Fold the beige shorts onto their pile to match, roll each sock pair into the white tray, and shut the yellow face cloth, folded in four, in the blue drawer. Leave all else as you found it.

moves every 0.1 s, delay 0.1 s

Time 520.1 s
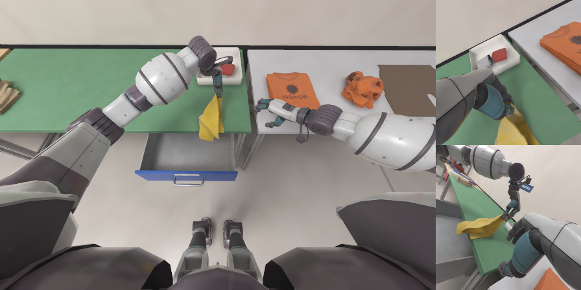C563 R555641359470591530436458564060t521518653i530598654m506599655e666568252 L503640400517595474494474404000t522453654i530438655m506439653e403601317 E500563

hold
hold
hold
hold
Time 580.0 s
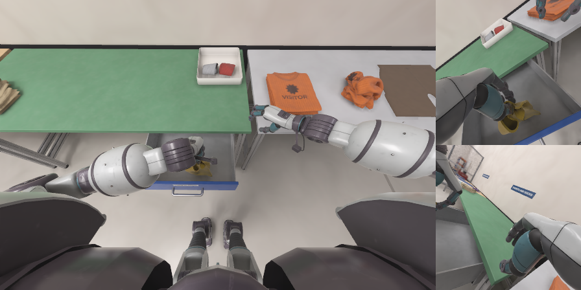C563 R548641352465588532435453560050t521523653i529593654m505593654e667568251 L479655314500599486499486401000t521451653i536434654m506435653e368615267 E500563

hold
hold
hold
hold
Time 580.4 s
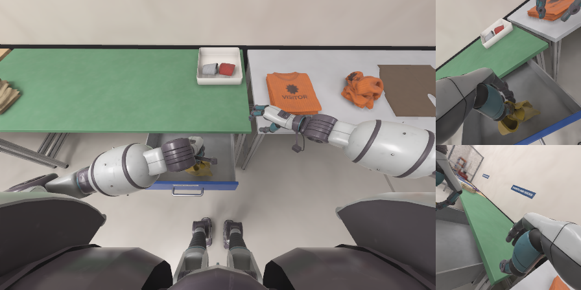C563 R548641352465588532435453560050t521523653i529593654m505593654e667568251 L479655314500599486499486401000t521451653i536434654m506435653e368615267 E500563

hold
hold
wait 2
L500501503501500501500
L500502506502500502500
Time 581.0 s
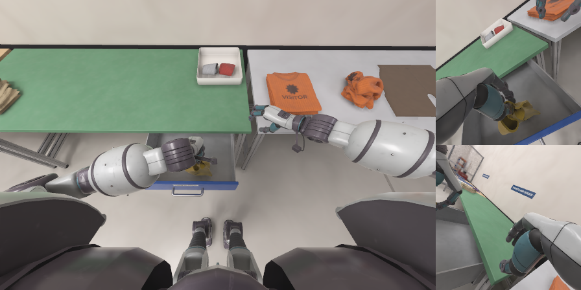C563 R548641352465588532435453560050t521523653i529593654m505593654e667568251 L479655314500599486499486401000t521451653i536434654m506435653e368615267 E500563

L501503508503500502500
L501503509503501502500
L501504510503501502500
L501504511504500502500
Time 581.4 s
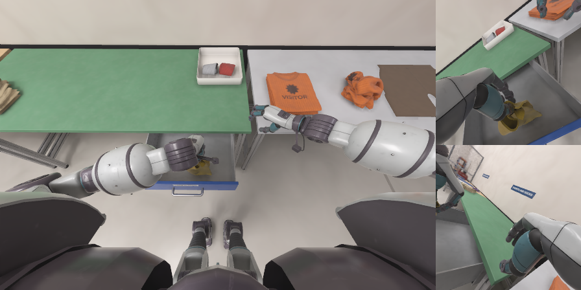C563 R548641352465588532435453560050t521523653i529593654m505593654e667568251 L479656317497599489499489401000t521451653i536434654m506435653e369616268 E500563

L501504512504500503500
L501504512504500503500
L501505513504500503500
L500506514504500502500
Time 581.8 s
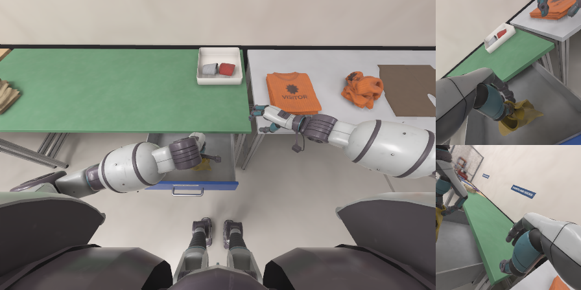C563 R548641352465588532435453560050t521523653i529593654m505593654e667568251 L479658322493600495499495400000t521451653i536434654m506434653e371617270 E500563

L500506515505501502500
L500506516505500502500i493520491e503499506
L501506517505500502500
L501506517505500502500
